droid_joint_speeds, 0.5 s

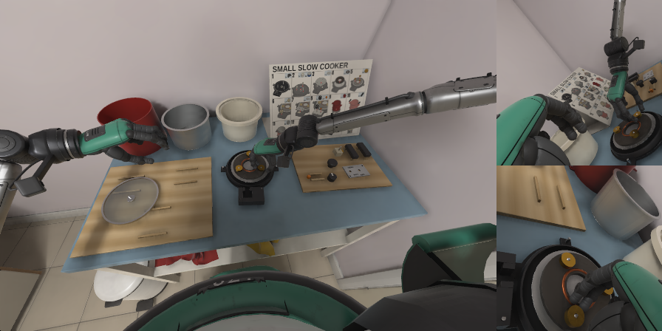R joints 113 48 -138 113 75 -19 21, 448 -121 50, -1 -1 -100, 63 78 -1, 30, tips 15 24 125, 23 70 126, 6 69 125, -10 40 66, -22 39 59. L joints 8 41 5 114 104 -70 -54, 426 175 197, 20 -55 -81, -27 77 -58, 46, tips 15 -16 125, 24 -77 125, 6 -77 125, -10 -40 66, -21 -39 60. Torso joints 315. Base. Head -9 48. Camera 102 -12 514, 61 -10 -79, -16 -99 1

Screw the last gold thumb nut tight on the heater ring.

[-0.66, 0.15, 0.86, -0.40, 1.25, -0.70, -2.24, 0.69, 0.000, 0.000, 0.000, 0.002, -0.001, -0.002, 0.000, 0.000, 0.000, 0.000, 0.000, 0.000, 0.000, 0.000, 0.000, 0.00, 0.00, 0.00, 0.00, 0.00, 0.00, 0.00, 0.52, 0.000, 0.000, 0.000, 0.000, 0.000, 0.000, 0.000, 0.000, 0.000, 0.000, 0.000, 0.000, 0.000, 0.000, 0.000, -0.001, 0.000, 0.000, 0.000, 0.00, 0.00]
